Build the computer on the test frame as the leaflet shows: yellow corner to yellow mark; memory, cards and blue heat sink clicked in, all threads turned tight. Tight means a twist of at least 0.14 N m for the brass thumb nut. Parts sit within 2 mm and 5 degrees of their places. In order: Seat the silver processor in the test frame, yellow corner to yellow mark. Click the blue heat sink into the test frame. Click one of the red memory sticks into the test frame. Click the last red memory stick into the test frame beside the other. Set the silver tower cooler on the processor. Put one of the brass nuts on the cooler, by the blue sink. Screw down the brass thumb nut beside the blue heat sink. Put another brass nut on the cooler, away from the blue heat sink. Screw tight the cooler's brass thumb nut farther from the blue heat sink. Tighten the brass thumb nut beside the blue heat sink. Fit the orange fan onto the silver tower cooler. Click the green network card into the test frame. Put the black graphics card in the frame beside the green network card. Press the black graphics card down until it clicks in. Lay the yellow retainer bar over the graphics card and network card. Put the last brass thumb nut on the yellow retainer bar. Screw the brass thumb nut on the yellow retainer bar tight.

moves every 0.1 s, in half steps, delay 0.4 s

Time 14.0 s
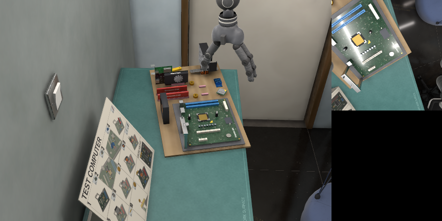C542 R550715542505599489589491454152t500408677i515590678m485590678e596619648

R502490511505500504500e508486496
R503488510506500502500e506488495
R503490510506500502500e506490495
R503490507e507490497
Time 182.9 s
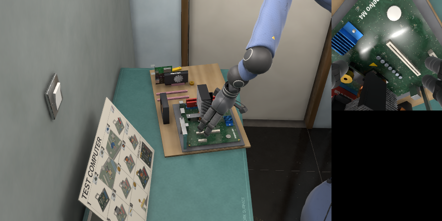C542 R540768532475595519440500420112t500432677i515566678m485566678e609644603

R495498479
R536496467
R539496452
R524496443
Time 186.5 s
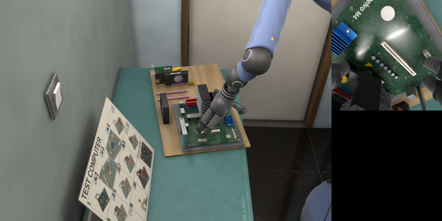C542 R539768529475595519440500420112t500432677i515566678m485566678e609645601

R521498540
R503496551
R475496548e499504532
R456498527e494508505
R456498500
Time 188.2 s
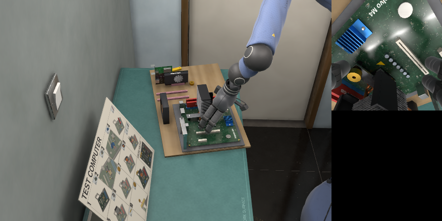C542 R539768537475595519440500420110t500434677i515566678m485566678e610644610

R541496450e499496470
R525496442t500506501e496500455
R519498474t500508501e499500484
R519500521t500508501
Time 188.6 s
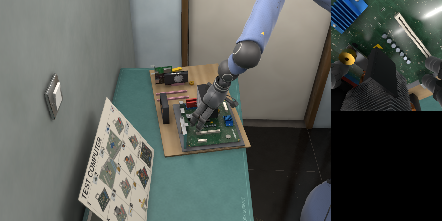C542 R533768538475595519440500420113t500430676i515566678m485566678e608646608

R503498551t500502500
R477496550t500499500
R457498526
R458498500e489512485
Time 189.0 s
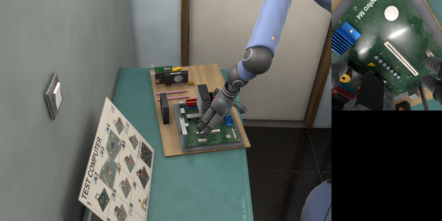C542 R540768530475595519440500420112t500431676i515566678m485566678e609644603

R497498480e495502479
R537496470e502496484
R539496452e498500472
R522496442e493504458
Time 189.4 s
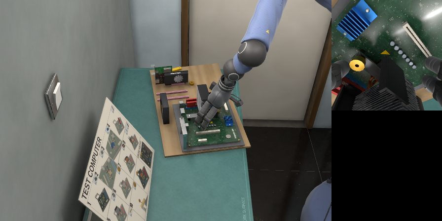C542 R534768539475595518440500420111t500433677i515566678m485566678e608646609

R517498473t500507501
R519500518t500508501
R503498551t500503500
R478496551t500499500
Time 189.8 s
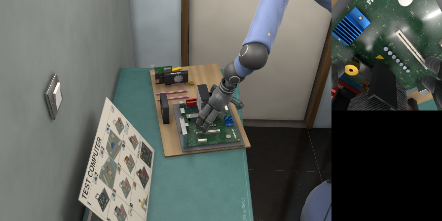C542 R539768533475595519440500420118t500426676i515566678m485566678e609644603

R459498527
R458498500e489512485
R497498480e496502478
R535496469e502494484
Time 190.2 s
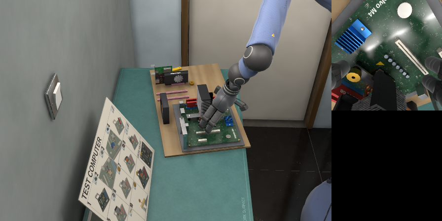C542 R539768537475595519440500420110t500434677i515566678m485566678e609645610

R539496452t500502500e498498472
R524496443t500506501
R519498474t500508501
R521500515t500508501
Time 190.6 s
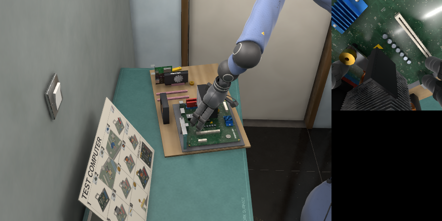C542 R535769538475595519440500420116t500428676i515566678m485566678e609645608

R517498527t500502500
Rt500499500
R504496498
hold
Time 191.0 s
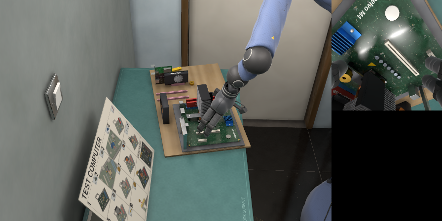C542 R540768531475595519440500420111t500432677i515566678m485566678e609644606

R499498502
R485498521
R470498538500502500500
R456498527e494510505
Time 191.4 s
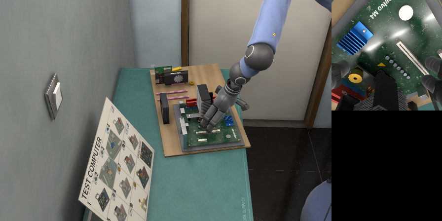C542 R542768534475595519440500420111t500433677i515566678m485566678e609644607

R457498501
R495496479
R536496467
R541496450
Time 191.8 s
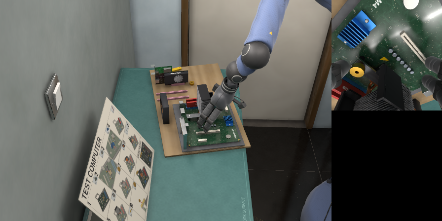C542 R537768539475595519439500421111t500433677i515566678m485566678e609645610

R524498443t500506501
R518498476t500508501
R519500521t500507501e505494524
R503498551t500501500e507496542
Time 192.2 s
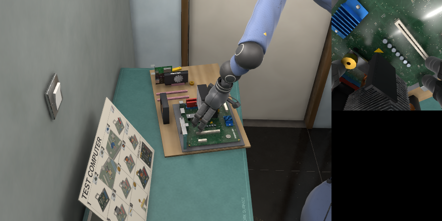C542 R536768537475595519439500420117t500427676i515566678m485566678e609645608

R477496550e500506534
R457498526e492514511
R458498500t500499500
R497498480
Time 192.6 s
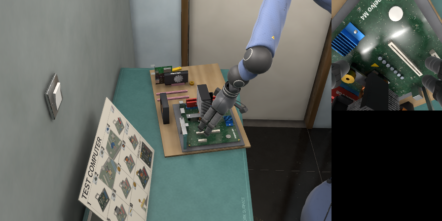C542 R540768533475595519439500421111t500433677i515566678m485566678e609644606

R535496469
R539496452t500502500
R525496442t500506500e494502456
R517498473t500508501e498500482
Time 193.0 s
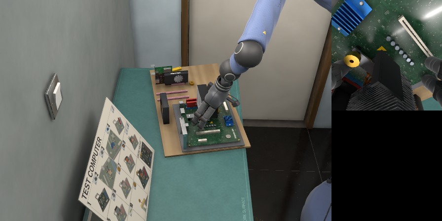C542 R533768539476595519439500421111t500433677i515566678m485566678e608646609

R519500518t500507501e504496525
R501498553t500501500e503500547
R477496552t500499500
R457498528
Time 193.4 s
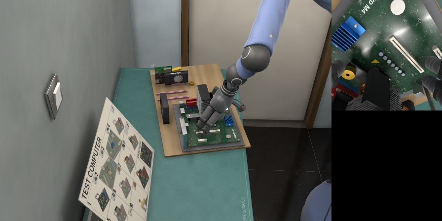C542 R539768530475595519439500421114t500430676i515566678m485566678e609645603

R457498501t500499500
R497498480
R539498469e503494485
R543496450
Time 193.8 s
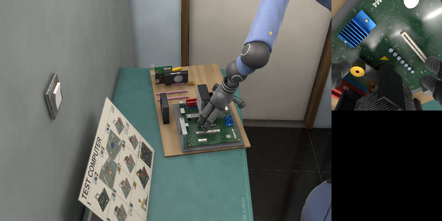C542 R537768540475595519439500421111t500433677i515566678m485566678e609645610

R524496439
R515498472t500507501
R518500523
R501498553t500501500e506498546
